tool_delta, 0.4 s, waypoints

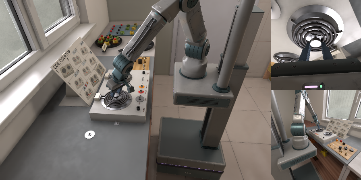R -128 569 732, -27 92 30, -73 1 -68, 30. Base. Camera 668, -3 60 80, 100 4 0

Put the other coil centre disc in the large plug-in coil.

R504499504500500500494 B500500500
